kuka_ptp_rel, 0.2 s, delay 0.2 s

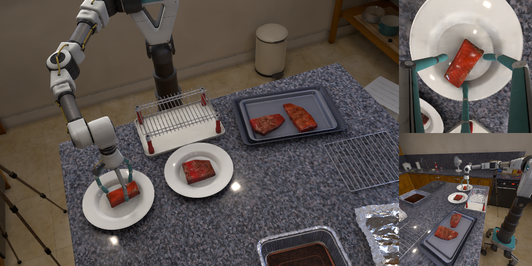R joints 80 30 -84 48 -100 78 -5, 731 -236 35, 12 0 -99, -92 -38 -11, 95, tips 0 -54 200, 47 27 200, -47 27 200. Torso joints 451. Base. Camera 1656 3 1258, -68 6 -73, 16 98 -7

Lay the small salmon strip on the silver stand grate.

GRIP(74.3)
SET_thumb({thumb_x 0.0, thumb_y 9.6, thumb_z 0.0})
SET_index({index_x -8.3, index_y -5.2, index_z 0.0})
SET_middle({middle_x 8.2, middle_y -5.1, middle_z 0.0})
